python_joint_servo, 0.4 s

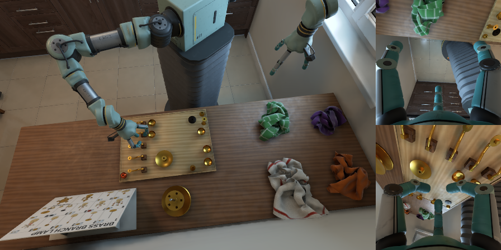R joints 72 115 -101 114 -89 52 17, 232 -545 152, 30 22 -93, -71 70 -7, 35, tips 0 -26 133, 22 13 133, -22 13 132. L joints 110 29 -89 99 -112 121 -60, 471 113 397, 0 0 -100, 0 -100 0, 142, tips 0 82 147, 71 -41 147, -71 -41 147. Torso joints 467. Base. Camera 623 -553 1010, -31 25 -92, 66 75 -2
right.servo_j([1.248, 2.013, -1.766, 1.981, -1.550, 0.913, 0.290])
right.gripper.move(0.035)
right.move_thumb(0.000, -0.026, 0.133)
right.move_index(0.022, 0.013, 0.133)
right.move_middle(-0.022, 0.013, 0.132)
left.servo_j([1.919, 0.502, -1.551, 1.727, -1.960, 2.108, -1.041])
left.gripper.move(0.142)
left.move_thumb(0.000, 0.082, 0.147)
left.move_index(0.071, -0.041, 0.147)
left.move_middle(-0.071, -0.041, 0.147)
torso.move(0.467)
base.move(0.000, 0.000, 0.000)

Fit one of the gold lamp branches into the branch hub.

right.servo_j([1.300, 2.215, -2.007, 2.052, -1.424, 0.891, -0.112])
right.move_thumb(0.000, -0.025, 0.132)
left.servo_j([1.921, 0.501, -1.552, 1.724, -1.959, 2.109, -1.043])
torso.move(0.466)
